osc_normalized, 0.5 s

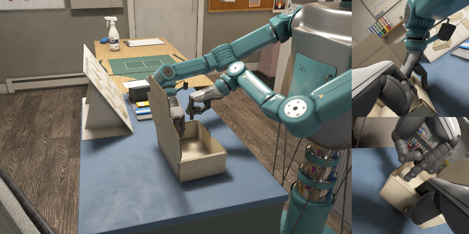R 557 -120 881, -1 5 -100, -4 100 5, 4, tips 17 39 122, 22 57 125, 4 59 124. L 502 -114 944, 27 -11 -96, -96 -10 -26, 0, tips 21 -44 81, 18 -48 125, 6 -43 75. Base. Camera 808 801 1430, -23 -86 -45, -97 26 0

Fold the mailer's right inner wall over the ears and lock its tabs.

[0.000, 0.000, 0.000, 0.000, 0.000, 0.000, 1.00, 0.000, 0.000, 0.000, 0.000, 0.000, 0.000, 0.000, 0.000, 0.000, -0.006, 0.005, -0.101, 0.000, 0.000, 0.000, 1.00, 0.000, 0.000, 0.000, 0.000, 0.000, 0.000, 0.000, 0.000, 0.000, 0.000, 0.000, 0.000]
